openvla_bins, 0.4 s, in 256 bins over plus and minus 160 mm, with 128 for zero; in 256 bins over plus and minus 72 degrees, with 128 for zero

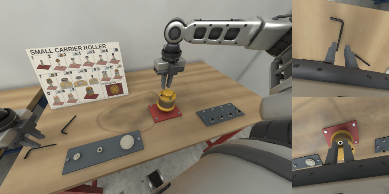R 91 -54 444, 1 71 70, 96 -19 19, 15. L -405 164 364, 0 72 70, -20 -68 70, 22. Base. Camera 420, 0 -71 -70

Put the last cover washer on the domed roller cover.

187 127 140 128 128 128 35 128 128 128 128 128 128 50 128 128 128
